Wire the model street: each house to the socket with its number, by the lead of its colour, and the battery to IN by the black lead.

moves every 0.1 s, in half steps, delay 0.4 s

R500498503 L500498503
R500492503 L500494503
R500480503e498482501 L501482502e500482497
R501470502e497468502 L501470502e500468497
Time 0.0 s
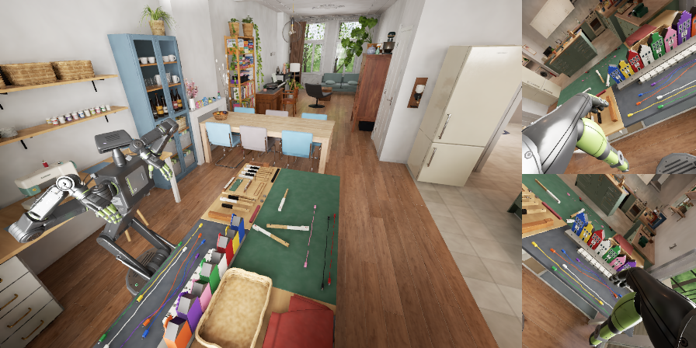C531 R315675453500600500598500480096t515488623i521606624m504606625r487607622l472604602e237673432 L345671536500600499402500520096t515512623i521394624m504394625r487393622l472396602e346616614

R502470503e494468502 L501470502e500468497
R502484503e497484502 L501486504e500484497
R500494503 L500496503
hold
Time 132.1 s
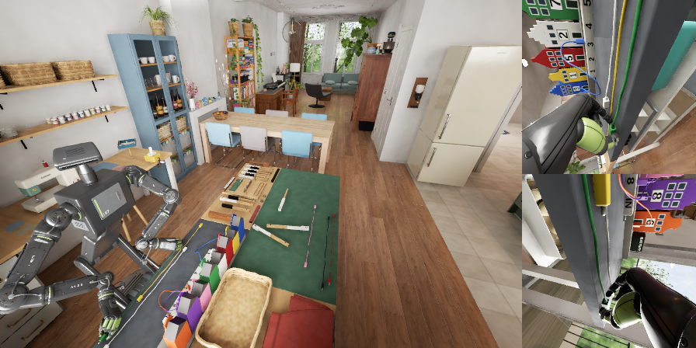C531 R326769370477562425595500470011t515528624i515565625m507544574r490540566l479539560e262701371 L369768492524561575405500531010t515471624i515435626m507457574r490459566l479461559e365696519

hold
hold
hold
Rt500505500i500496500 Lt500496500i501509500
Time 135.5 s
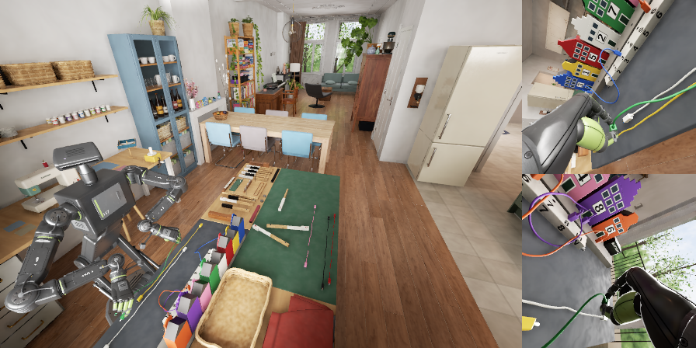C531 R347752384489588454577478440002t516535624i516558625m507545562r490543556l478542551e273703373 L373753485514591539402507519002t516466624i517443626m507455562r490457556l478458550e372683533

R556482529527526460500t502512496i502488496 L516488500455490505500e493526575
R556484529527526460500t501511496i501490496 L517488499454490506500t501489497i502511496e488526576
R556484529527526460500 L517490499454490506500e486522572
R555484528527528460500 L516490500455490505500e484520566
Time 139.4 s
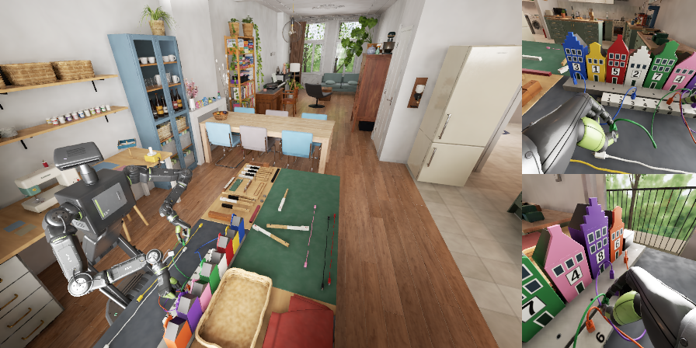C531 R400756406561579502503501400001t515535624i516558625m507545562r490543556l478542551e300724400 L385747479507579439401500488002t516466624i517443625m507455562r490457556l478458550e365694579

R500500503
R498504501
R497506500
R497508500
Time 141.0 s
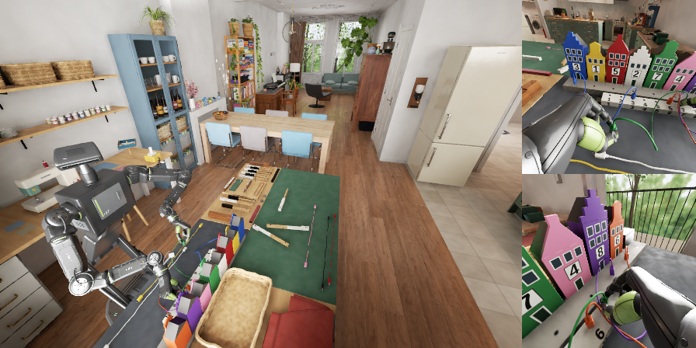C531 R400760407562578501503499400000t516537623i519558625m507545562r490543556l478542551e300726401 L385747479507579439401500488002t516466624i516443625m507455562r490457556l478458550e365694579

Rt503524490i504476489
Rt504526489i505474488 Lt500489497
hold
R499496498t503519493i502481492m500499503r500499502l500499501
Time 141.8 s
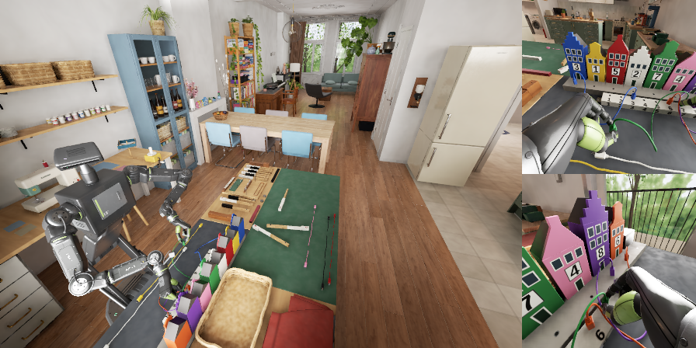C531 R401759406561579501503499400000t515537623i517558625m507545562r490543556l478542551e300725401 L385747479507579439401500488002t516466624i516443625m507455562r490457556l478458550e365694579

Rt500496501i499503501m500499503l500500502
R497496500t501499500m500501502r500500501
R496494501i500499500
R488486501l500500501
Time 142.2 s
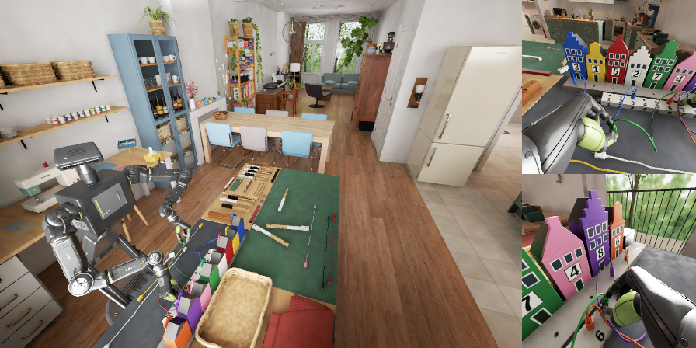C531 R401759406561579501503499400006t514532624i516562625m506544570r490540563l478540557e300724401 L385747479507579439401500488002t515466624i516443625m507455562r490457556l478458550e365694579

R478474502 L498496501
R464460500 L497490500
R452448497500498500500 L498484497
R440446489500492500500 L503480485500498500500
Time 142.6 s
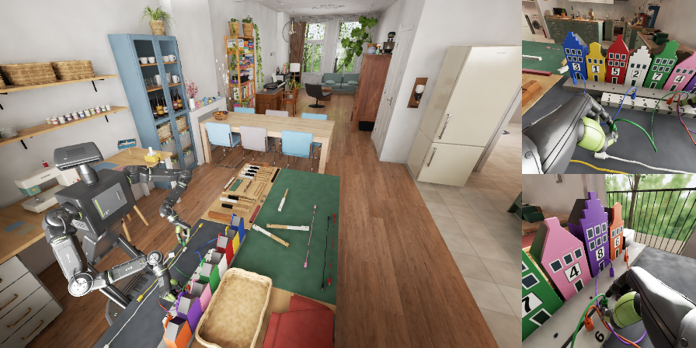C531 R400759406561579501503499400010t515529624i515565626m506543574r490540566l478540558e300724400 L385747479507579439401500488002t515466624i516443625m507455562r490457556l478458550e365694579

R435450475500484500500e438476442 L508478468500496500500
R434462458500472500500e415460425 L517478444500494500500
R436476441500460500500e393444419 L523482423500492500500
R439488429501450502500e377424422 L530486405500490500500
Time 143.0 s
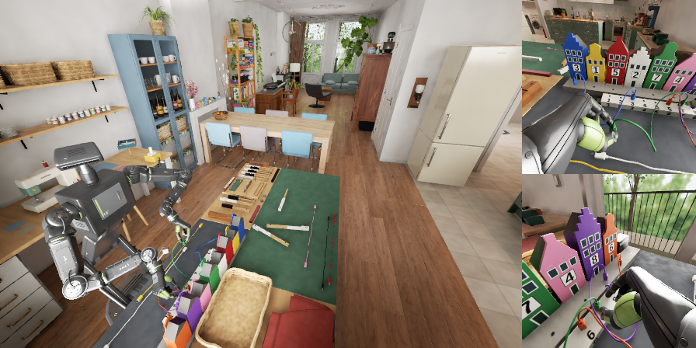C531 R394751406562579501504499400010t515529624i515564626m506544574r490540566l478540559e296724396 L385745479507579439401500488002t515466624i516443625m507455562r490457556l478458550e365694579

R440494425501444502500e375406433 L535490396500488500500
R443498425503444500500e388398448 L537492392500486500500t502487496i502512496
R446498428503446500500e414402466 L542492395500486500500t502484495i503515495
R456496441500454500500e443420479 L552492405500490500500t502482493i503517493
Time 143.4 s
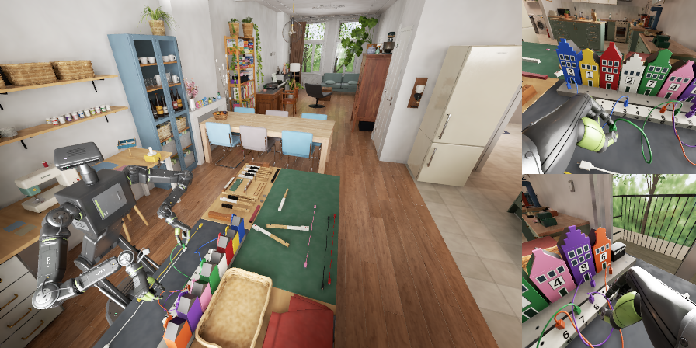C531 R380743398560579513523499403010t515529624i515564626m506544574r490540566l478540559e278716381 L389742467510579439401500484002t515466624i516443625m507455562r490457556l478458550e369693567

R467494455499466498500 L564494416499492498500t502480492i503521491
R480496472502480499500 L572500433t503479492i504523490e484490421
R490496487502490499500 L574510449t503477490i501526487
L564522465t507477491
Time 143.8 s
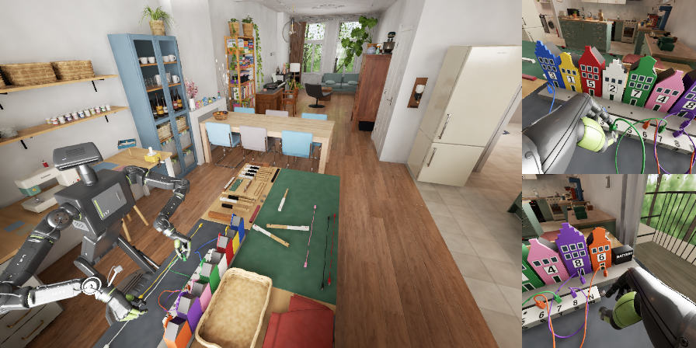C531 R367743383548579537560501420010t515529624i515564626m506544574r490540566l478540559e255695369 L398740444515579440403500475001t516465624i516443626m507455562r490457556l478458550e371694542

R497498502 L544534478t508478491i504524489
L524542491i503523489
L510544500t506479492i503521491
L502534503t503483494i503517493
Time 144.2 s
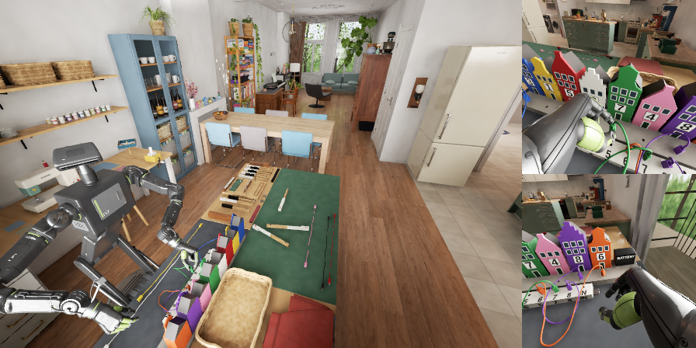C531 R362742376542579545573500431010t515529624i515564626m506544574r490540566l478540559e250687368 L413741428517579441404500472000t513464623i517443626m507455562r490457556l478458550e368693525

L498522504t502491497i499511496r500499500
L498508504t502493498i497509497
Li500508497
L500498503t501491497
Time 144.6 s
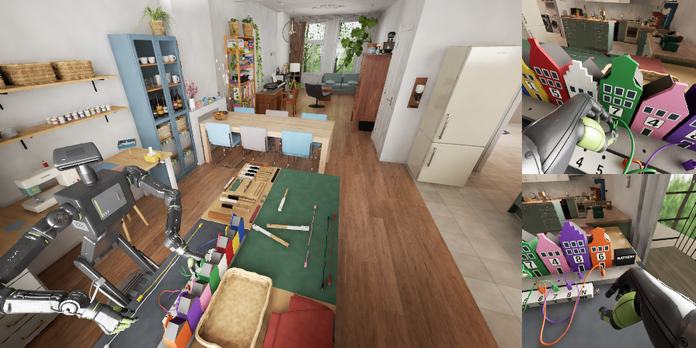C531 R362742375542578545573500431010t515529624i515564626m506544574r490540566l478540559e250687368 L419749425517579441404500472001t517465624i519443626m507455562r490457556l478458550e364697518

hold
Lt501489497i501510497
Li502511496
hold
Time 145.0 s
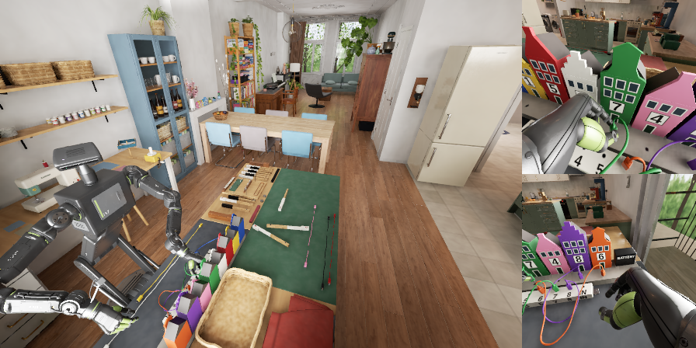C531 R362742376542579545573500431010t515529624i515564626m506544574r490540566l478540559e250687368 L419753425517579441404500472002t517466624i516443626m507455562r490457556l478458550e363699518

Li502512496
hold
hold
L499496506
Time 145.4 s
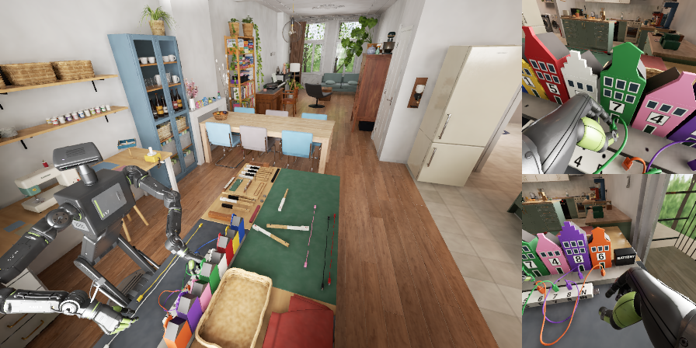C531 R362742375542579545573500431010t515529624i515564626m506544574r490540566l478540559e250687368 L419753425517579441404500472002t517465624i516442626m507455562r490457556l478458550e363699518

R499498506
hold
hold
hold
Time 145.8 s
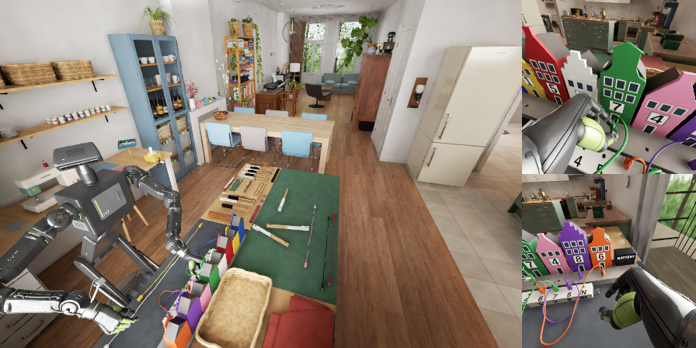C531 R362742376542579545573500431010t515529624i515564626m506544574r490540566l478540559e250687368 L419753425517579441404500472002t517466624i516443626m507455562r490457556l478458550e363699518

L498500504502500496500
L498504504507500492500t500489497
L497506505508500491500
L497504505507498489500t500489496
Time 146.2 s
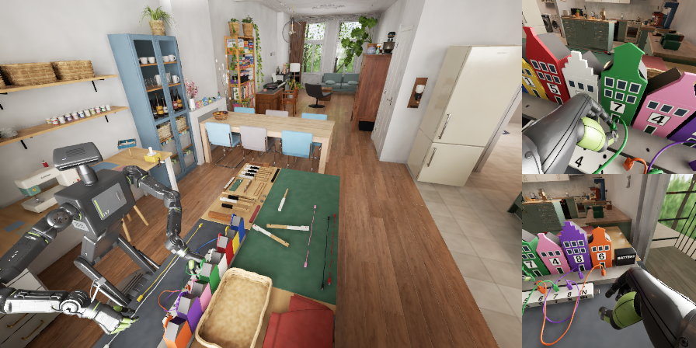C531 R362743376542579545573500431010t515529624i515564626m506544574r490540566l478540559e250687368 L419753425518579441404500472002t517466624i516443626m507455562r490457556l478458550e363699518

L498502504
L500500503
hold
hold
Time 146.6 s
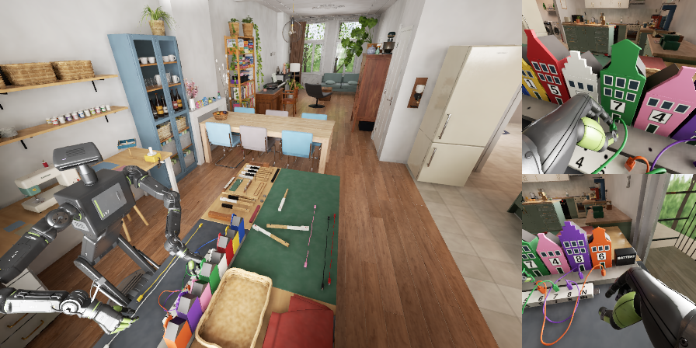C531 R362743376542579545573500431010t515529624i515564626m506544574r490540566l478540559e250687368 L419754426521580444404505472002t516466624i516443626m507455562r490457556l478458550e363699517

hold
hold
L497498502
L497500502i502513495
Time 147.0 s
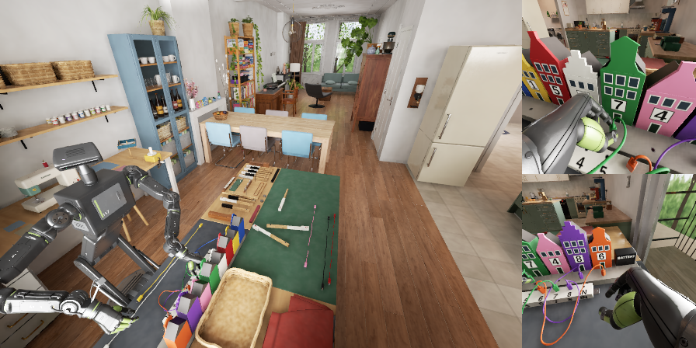C531 R362743376542579545573500431010t515529624i515564626m506544574r490540566l478540559e250687368 L419754426524580446405509471002t516466624i516443626m507455562r490457556l478458550e362700517

L497502502
L498504501
L498506501
L497508502
L497510505
L497514505t500486496i502513495
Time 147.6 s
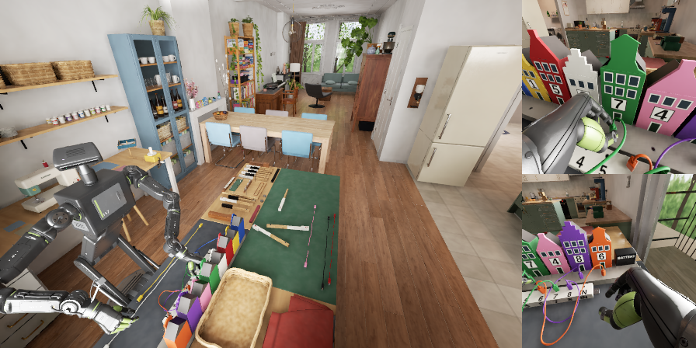C531 R362743376542579545573500431010t515529624i515564626m506544574r490540566l478540559e250687368 L419755426524580445405509471002t516466624i516443625m507455562r490457556l478458550e362700516

L497518505t501483495i503516494
L495520504t501481493i504519492
L495518504t501479492i504522491
L498516504t500477490i501525488
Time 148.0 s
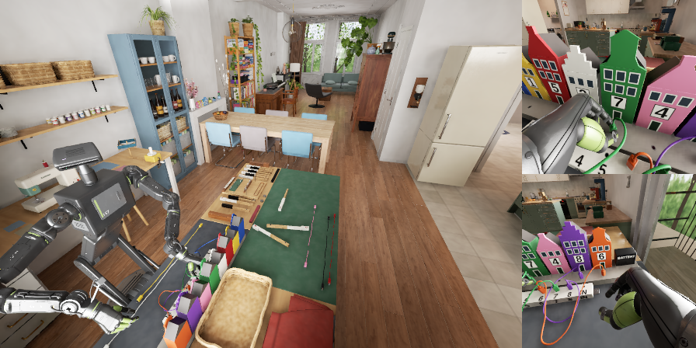C531 R362742376542579545573500431010t515529624i515564626m506544574r490540566l478540559e250687368 L419756426524580445405509471002t517466624i516443625m507455562r490457556l478458550e361701516

Lt500475489i499528486
hold
L500502503t502476490
L500494503
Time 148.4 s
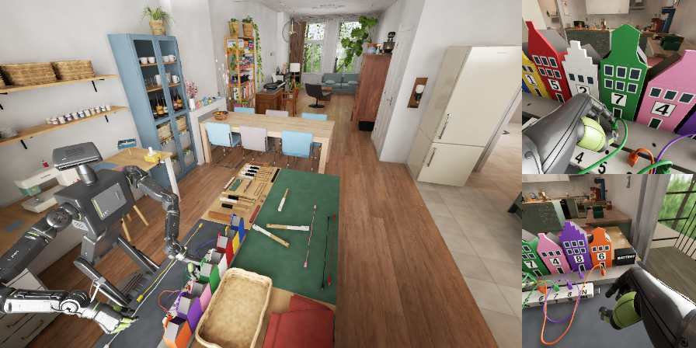C531 R362742376542579545573500431010t515529624i515564626m506544574r490540566l478540559e250687368 L419758426524580445405509471000t517464623i520443626m507455562r490457556l478458550e361702516

L500494503
Lt502479491i504525488
Lt501486495i502517493
Lt501491497i502513495
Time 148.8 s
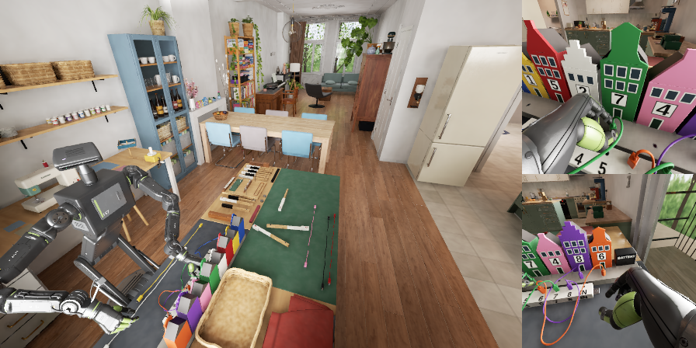C531 R362743376542579545573500431010t515529624i515564626m506544574r490540566l478540559e250687368 L419758426524580445405509471000t516464623i517443626m507455562r490457556l478458550e361702516

Ri500501499 Lt501492498i502510497
Lt500497499i500504499
Ri500501500 Lt500500499i499499500
Lt500502500i499497500
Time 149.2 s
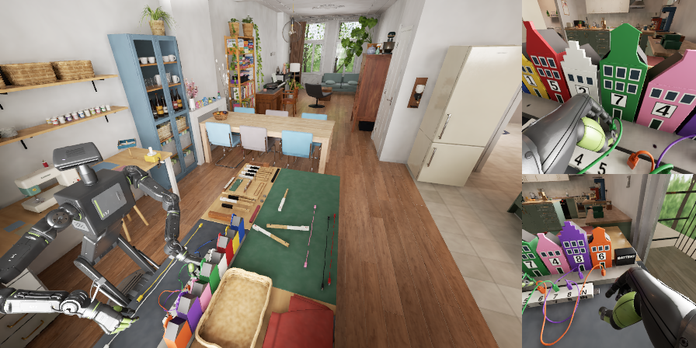C531 R362743376542579545573500431010t515529624i515564626m506544574r490540566l478540559e250687368 L419758426524580445405509471002t516465624i516443626m507455562r490457556l478458550e361702516

Lt500504500i499496500
Lt500506500i499493499m500501505r500502503l501502502
Li500495499m500501504r500504505l500502505
Lt500502501m499501507r500501505l500501504
Lm499500503r500500503l500501506
L497496502m500500502r500500502
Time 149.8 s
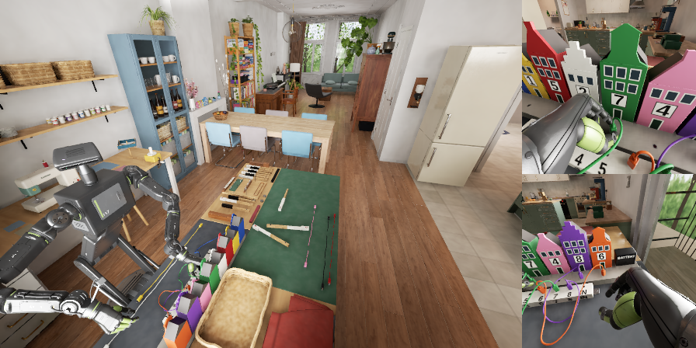C531 R362743376542579545573500431010t515529624i515565626m506544575r490540566l478540559e250687368 L419758426524580446405509471007t515469624i515438626m507455562r490457556l478458550e361702516

L497492502m500500502r500500502l501500504
L496484511r500500502
R500496503 L492476519m500500502r500500502
R498492504 L486462531m500500502r500500502
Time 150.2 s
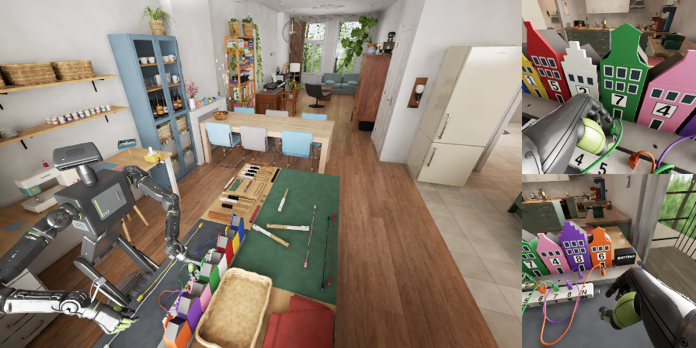C531 R362743376542579545573500431010t515529624i515565626m506544575r490540566l478540559e250687368 L419758426524580446405509471012t515472624i515434625m506456569r490459562l478461557e361702516

R498488504498500501500 L481450543501502502500m500500502e531476552
R496484508492498503500 L478444559506502501500m500500502r500500502e534466562
R494484515488498507500 L476446573513504500500m500500502r500501501
R491488525480496513500 L473460585526508500500
